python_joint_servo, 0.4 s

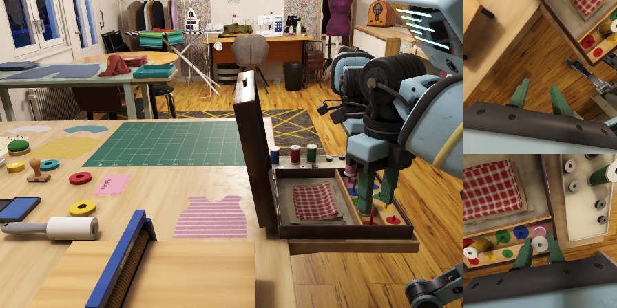R joints 147 31 -91 118 112 -91 87, 402 -94 86, 0 -2 -100, 1 -100 2, 29. L joints 150 56 -84 105 113 -112 -3, 455 300 182, 0 -1 -100, -84 -54 0, 42. Torso joints 294. Base. Camera 652 885 523, 7 -91 -40, -100 -6 -3
right.servo_j([2.559, 0.537, -1.589, 2.067, 1.955, -1.589, 1.519])
right.gripper.move(0.029)
left.servo_j([2.620, 0.984, -1.460, 1.837, 1.968, -1.955, -0.056])
left.gripper.move(0.042)
torso.move(0.294)
base.move(0.000, 0.000, 0.000)

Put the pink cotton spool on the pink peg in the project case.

right.servo_j([2.557, 0.538, -1.616, 2.080, 1.939, -1.561, 1.521])
right.gripper.move(0.024)
